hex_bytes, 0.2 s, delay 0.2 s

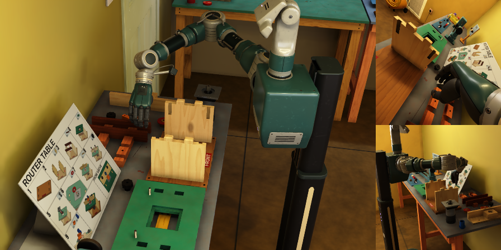R -119 999 1553, -1 100 -1, -9 -1 -100, 27, tips 15 25 125, 21 68 125, 4 67 126, -12 68 122, -28 70 109. Base. Camera 1172, 2 55 84, 100 -3 0

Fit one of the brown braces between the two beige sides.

612682921820802834B8F800800800800800800800800800800800800800800800800800800
